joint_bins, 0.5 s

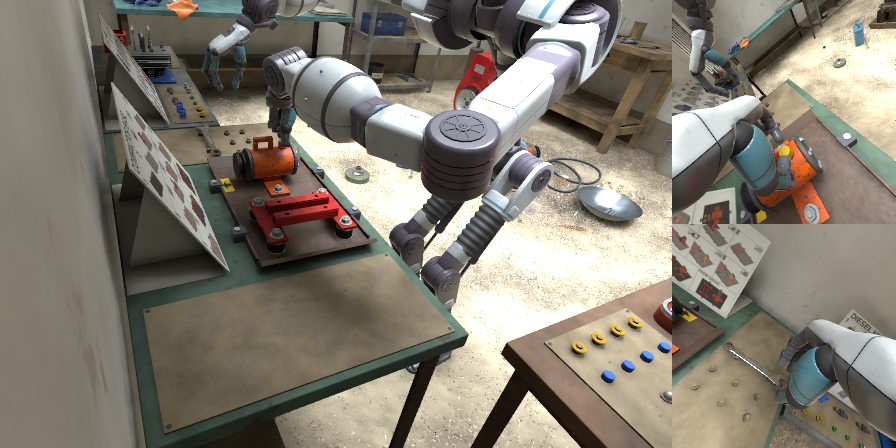R joints 128 85 -112 116 65 -48 36, 647 -460 175, 0 0 -100, 100 8 0, 32, tips 21 32 153, 33 84 155, 9 84 154. L joints 97 27 -83 105 88 -58 -25, 586 -140 118, 0 0 -100, 14 99 0, 14, tips 24 -33 133, 26 -82 136, 9 -54 91. Torso joints 452. Base. Camera 979 856 608, -42 -70 -57, -89 44 12

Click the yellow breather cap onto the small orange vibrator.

128 128 128 128 128 128 128 69 128 128 128 128 128 128 128 128 128 130 128 130 129 130 125 130 28 128 128 128 128 130 128 128 128 129 128 128 128 128
